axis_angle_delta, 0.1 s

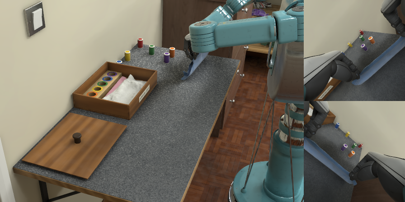R 449 -174 108, -1 0 -100, 99 -12 -1, 0, tips 10 42 125, 18 45 123, 3 50 126. L 473 4 109, 0 0 -100, -99 12 0, 0, tips 13 -40 125, 21 -48 125, 4 -49 126. Base. Camera 88 1522 845, 30 -79 -53, -93 -36 1

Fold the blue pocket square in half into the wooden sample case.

right position: 1.1 0.4 2.1; rotation: 0.00 0.00 1.00 1.0; gripper: 0.0; thumb: 0.7 2.2 -0.8; index: 0.2 -0.9 -0.4; middle: 0.1 -0.6 -0.4
left position: 0.6 0.4 2.1; rotation: 0.00 0.00 1.00 1.0; gripper: 0.0; thumb: 0.4 -2.1 -0.9; index: -0.1 1.3 -0.6; middle: 0.1 0.6 -0.4
base: 0.0 0.0 0.0
